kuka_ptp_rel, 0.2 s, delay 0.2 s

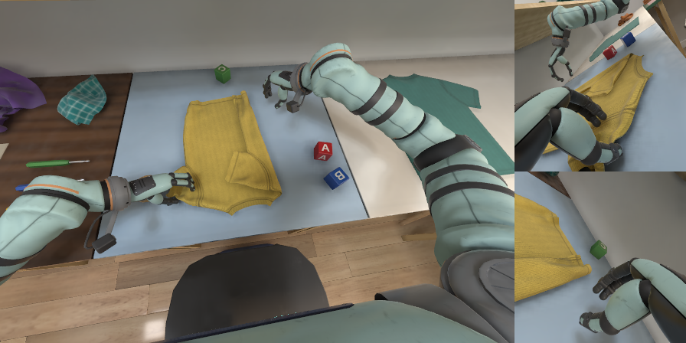R joints 62 54 -36 110 71 -76 51, 605 -130 67, 15 9 -98, 85 50 18, 30, tips 13 18 105, 17 60 105, 3 61 105. L joints 17 61 -13 144 87 -62 16, 363 134 23, 1 -31 -95, -51 82 -27, 36, tips 13 -15 104, 17 -64 105, 4 -63 105. Torso joints 121. Base. Head -9 49. Camera 219 -11 439, 40 -10 -91, -14 -99 4

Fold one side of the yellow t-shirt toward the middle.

L: PTP_REL {A1 -0.20, A2 -5.27, A3 3.69, A4 0.42, A5 3.24, A6 -7.57, A7 1.19}
L: GRIP(35.8)
